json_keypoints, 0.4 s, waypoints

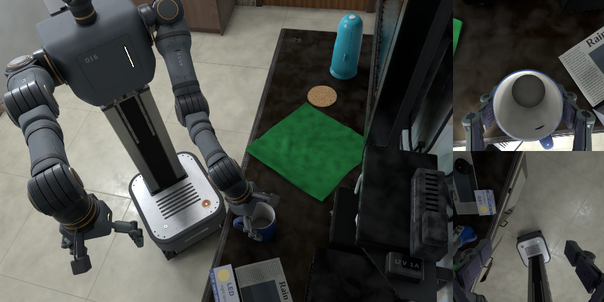R 674 -184 314, 6 0 -100, -36 -93 -2, 106. L 687 152 60, 26 22 -94, 64 -76 0, 77. Camera 1074 -39 1029, -54 19 -82, 49 86 -13
{"right": {"points": [667.0, -183.6, 433.7, 696.5, -125.0, 315.2, 651.3, -242.5, 312.6]}, "left": {"points": [655.0, 125.6, 172.7, 718.0, 115.3, 60.1, 655.4, 189.6, 60.2]}}

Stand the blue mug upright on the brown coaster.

{"right": {"points": [667.3, -183.1, 433.8, 696.9, -124.6, 315.2, 651.6, -242.1, 312.8]}, "left": {"points": [652.7, 132.2, 181.6, 711.6, 126.7, 68.8, 656.8, 191.7, 69.1]}}
